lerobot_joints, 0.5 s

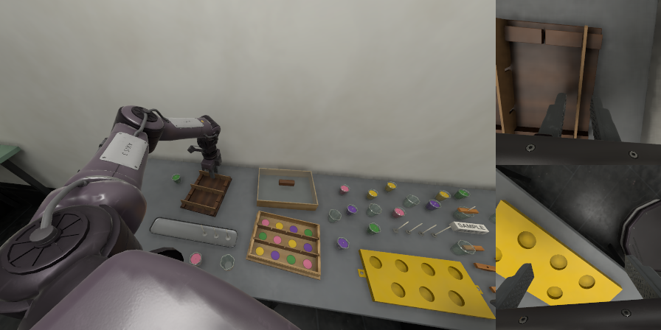R joints 97 75 -109 97 -78 0 43, 440 -424 1015, 0 0 -100, -93 36 0, 110. L joints 84 50 -123 53 -56 19 26, 525 497 893, -1 0 -100, 96 29 -1, 28. Torso joints 854. Base. Head 32 46. Camera 125 43 1565, 58 37 -73, 54 -84 0
{"right_j1.pos": 97.4, "right_j2.pos": 74.5, "right_j3.pos": -109.1, "right_j4.pos": 97.0, "right_j5.pos": -77.7, "right_j6.pos": 0.2, "right_j7.pos": 43.4, "right_grip.pos": 100, "left_j1.pos": 83.5, "left_j2.pos": 50.0, "left_j3.pos": -123.1, "left_j4.pos": 52.5, "left_j5.pos": -55.9, "left_j6.pos": 18.6, "left_j7.pos": 26.1, "left_grip.pos": 26, "t1.pos": 853.9, "forward.pos": 0.0, "left.pos": 0.0, "turn_left.pos": 0.0, "pan.pos": 32.4, "tilt.pos": 46.3}

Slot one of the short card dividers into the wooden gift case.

{"right_j1.pos": 97.4, "right_j2.pos": 74.5, "right_j3.pos": -109.1, "right_j4.pos": 97.0, "right_j5.pos": -77.7, "right_j6.pos": 0.2, "right_j7.pos": 43.4, "right_grip.pos": 100, "left_j1.pos": 81.7, "left_j2.pos": 49.2, "left_j3.pos": -122.8, "left_j4.pos": 51.1, "left_j5.pos": -54.5, "left_j6.pos": 18.8, "left_j7.pos": 26.2, "left_grip.pos": 26, "t1.pos": 853.9, "forward.pos": 0.0, "left.pos": 0.0, "turn_left.pos": 0.0, "pan.pos": 32.4, "tilt.pos": 46.3}
